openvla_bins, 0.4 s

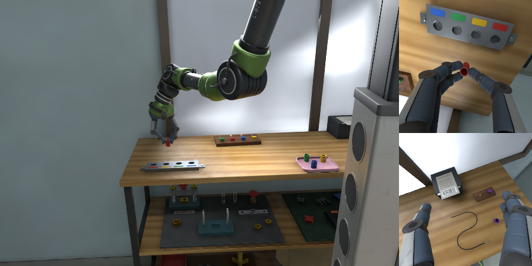R 684 -125 1140, 21 43 88, 96 6 -26, 126, tips 0 -75 146, 12 74 147, -12 74 147. L -122 23 1151, 14 92 36, -98 18 -9, 9, tips 0 13 145, 12 -14 147, -12 -11 147. Base. Camera 494, -3 -94 -34

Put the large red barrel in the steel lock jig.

128 128 128 128 128 128 255 128 128 128 128 128 128 128 128 128 120 131 117 125 74 107 12 128 128 128 128 128 128 128 128 128 128 128 128
